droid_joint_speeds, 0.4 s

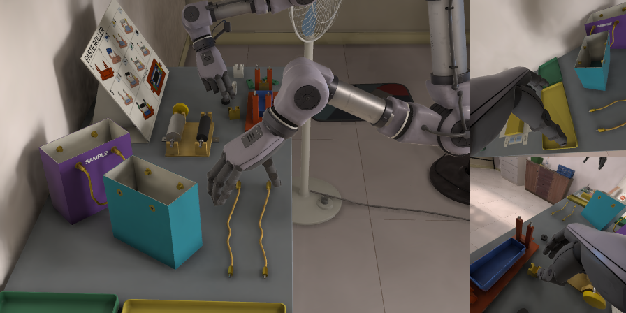R joints 3 29 75 65 -99 -89, 304 -380 90, -30 2 -95, 5 100 0, 31, tips 15 24 124, 22 69 126, 5 70 125, -11 40 65, -27 38 59. L joints -12 18 131 12 -81 12, 400 320 287, 0 0 -100, -100 0 0, 96, tips 15 12 123, 26 -105 124, 5 -106 125, -16 -106 122, -40 -102 103. Torso joints 663. Base. Camera 591 1289 1041, -14 -81 -57, -98 20 -3

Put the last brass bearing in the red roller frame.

[-0.01, -0.06, -0.17, -0.09, 0.11, -0.16, 0.68, 0.000, 0.000, 0.000, 0.000, 0.000, 0.000, 0.000, 0.000, 0.000, 0.000, 0.000, 0.000, 0.000, 0.000, 0.000, 0.00, 0.00, 0.00, 0.00, 0.00, 0.00, 0.00, 0.000, 0.000, 0.000, 0.000, 0.000, 0.000, 0.000, 0.000, 0.000, 0.000, 0.000, 0.000, 0.000, 0.000, 0.000, 0.000, 0.000, 0.000, 0.000]
